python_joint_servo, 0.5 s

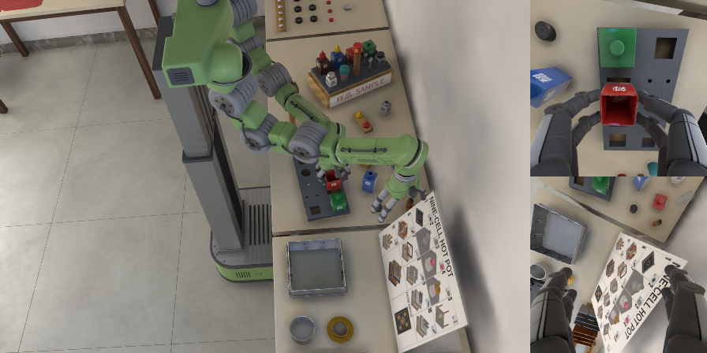R joints 30 25 67 26 109 160 53, 537 -463 332, 0 0 -100, 90 44 0, 126, tips 18 -74 147, 18 74 147, -18 74 147, -18 -74 147. L joints -53 3 59 30 36 -112 97, 369 -189 96, 0 1 -100, -99 -12 0, 44, tips 18 30 146, 18 -30 146, -18 -30 146, -18 30 146. Torso joints 805. Base. Camera 268 -1223 1612, -8 57 -82, 99 -2 -11
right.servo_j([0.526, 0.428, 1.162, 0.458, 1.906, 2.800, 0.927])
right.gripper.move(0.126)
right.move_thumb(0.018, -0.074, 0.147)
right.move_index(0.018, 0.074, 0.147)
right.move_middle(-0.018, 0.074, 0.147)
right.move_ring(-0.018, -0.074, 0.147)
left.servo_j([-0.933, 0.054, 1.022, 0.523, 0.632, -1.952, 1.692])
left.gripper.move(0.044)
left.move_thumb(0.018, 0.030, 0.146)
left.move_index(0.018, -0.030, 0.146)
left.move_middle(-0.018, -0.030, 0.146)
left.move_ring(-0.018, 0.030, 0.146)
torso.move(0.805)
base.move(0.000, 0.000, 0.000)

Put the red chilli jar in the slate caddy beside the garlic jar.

right.servo_j([0.527, 0.429, 1.161, 0.457, 1.907, 2.800, 0.927])
left.servo_j([-0.937, 0.071, 0.984, 0.518, 0.614, -1.908, 1.674])
left.gripper.move(0.029)
left.move_thumb(0.018, 0.013, 0.141)
left.move_index(0.018, -0.004, 0.138)
left.move_middle(-0.018, -0.004, 0.137)
left.move_ring(-0.018, 0.004, 0.137)
